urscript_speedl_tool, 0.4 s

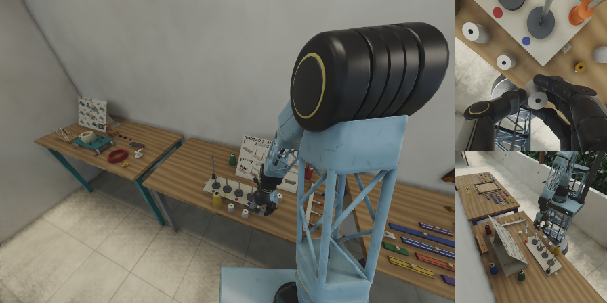R 176 744 423, -1 100 0, 95 1 32, 29, tips 0 -19 173, 30 12 174, 0 34 179, -30 12 174. Base. Camera 827, 0 64 77, 100 0 0

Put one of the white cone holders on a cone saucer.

speedl(in_tool([0.151, -0.110, -0.126, 0.01, 0.01, -0.42]), a=5)
rq_move(230)
set_thumb([0.000, -0.021, 0.011])
set_index([0.000, 0.009, 0.005])
set_middle([0.000, 0.014, 0.007])
set_ring([0.000, 0.009, 0.005])
set_base([0.000, 0.000, 0.000])
